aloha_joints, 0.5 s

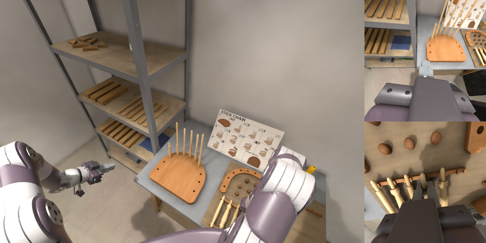R joints 52 55 53 79 1 -8 -8, 233 -406 827, 1 -1 -100, -70 -72 0, 15. L joints 28 43 28 91 -93 -54 19, 510 223 1074, 50 -65 -57, -81 -59 -3, 0. Torso joints 894. Base. Camera 23 -19 1774, 71 -16 -69, -22 -98 0
[0.489, 0.748, 0.497, 1.595, -1.623, -0.944, 0.330, 0.00, 0.899, 0.966, 0.927, 1.371, 0.010, -0.141, -0.138, 0.16, 0.894, 0.000, 0.000, 0.000]

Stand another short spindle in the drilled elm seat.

[0.489, 0.748, 0.497, 1.596, -1.623, -0.944, 0.329, 0.00, 0.681, 0.713, 0.994, 1.541, -0.004, -0.339, -0.105, 0.00, 0.894, 0.000, 0.000, 0.000]
